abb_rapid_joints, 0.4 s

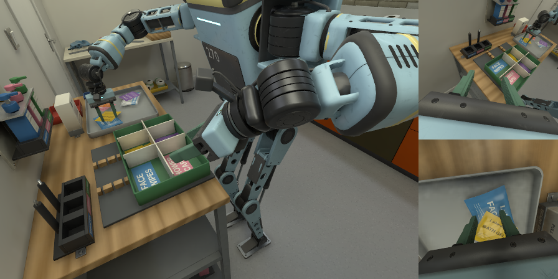R joints 103 47 -113 82 -88 65 -63, 526 -340 861, 0 0 -100, 99 14 0, 49. L joints 108 110 -93 132 -59 42 -40, 359 364 1096, 56 -61 -57, -73 -68 2, 60. Torso joints 482. Base. Camera 440 701 1352, -29 -75 -59, -90 42 -9
T_ROB_R: MoveAbsJ [102.9,46.5,-112.9,81.6,-88.4,65.2,-62.7], vmax, fine, tool0;
T_ROB_R: g_MoveTo 48.6;
T_ROB_L: MoveAbsJ [107.7,110.1,-93.2,131.6,-58.9,41.8,-39.8], vmax, fine, tool0;
T_ROB_L: g_MoveTo 60.1;
Set_torso [482.0];
Set_base [0.0,0.0,0.0];

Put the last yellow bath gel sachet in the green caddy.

T_ROB_R: MoveAbsJ [101.9,46.1,-113.0,81.0,-88.8,64.2,-62.6], vmax, fine, tool0;
Set_base [-0.1,-0.1,0.0];
